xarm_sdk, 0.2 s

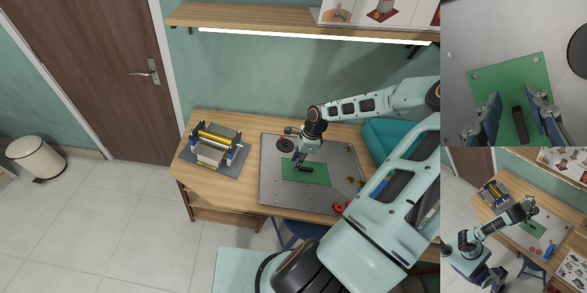R 513 -120 59, 0 0 -100, 100 -2 0, 36. Base. Camera -4 146 737, 63 9 -77, 14 -99 0
arm.set_servo_cartesian([512.7, -120.0, 59.0, 180.0, 0.0, 88.6])
arm.set_gripper_position(222)
base.move(0.0, 0.0, 0.0)

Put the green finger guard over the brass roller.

arm.set_servo_cartesian([509.9, -152.4, 60.9, 180.1, -0.1, 88.6])
base.move(-0.1, 0.0, 0.0)
